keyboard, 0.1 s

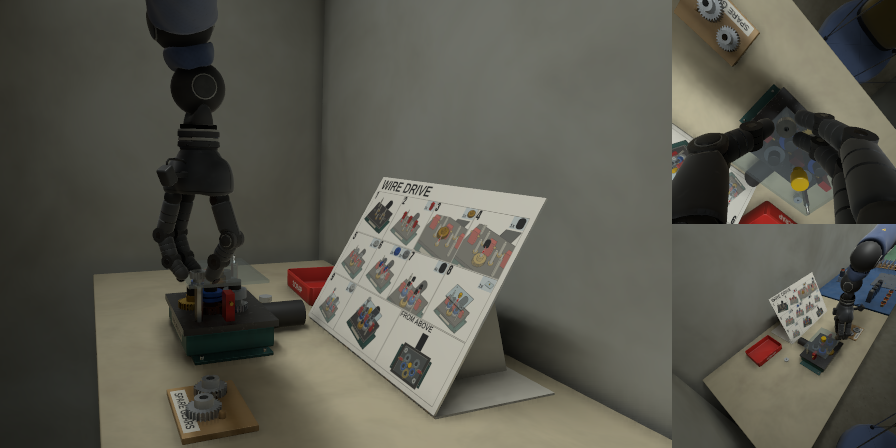R -200 188 822, 0 100 0, -91 0 42, 23, tips 0 -24 177, 15 22 178, -15 23 178. Camera 323, 0 14 99, 100 -3 0

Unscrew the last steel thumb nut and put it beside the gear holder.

> a1 e10 x1
